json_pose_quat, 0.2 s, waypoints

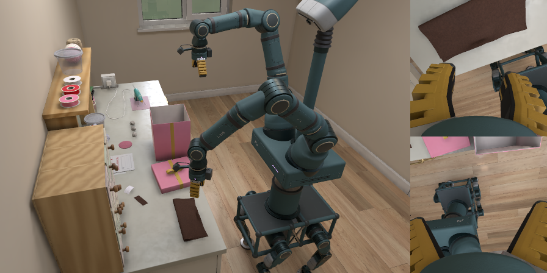R 450 -263 490, 0 0 -100, 0 -100 0, 87. L 570 163 167, 0 0 -100, -52 -85 0, 51. Camera 815 1058 1038, -24 -80 -55, -96 28 2
{"right": {"position": [0.450, -0.263, 0.490], "rotation": [0.000, 1.000, 0.000, 0.000], "gripper": 0.087}, "left": {"position": [0.570, 0.163, 0.167], "rotation": [0.002, -0.962, 0.273, -0.001], "gripper": 0.051}}

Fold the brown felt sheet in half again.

{"left": {"position": [0.589, 0.157, 0.107], "rotation": [0.002, -0.991, 0.133, 0.000], "gripper": 0.049}}
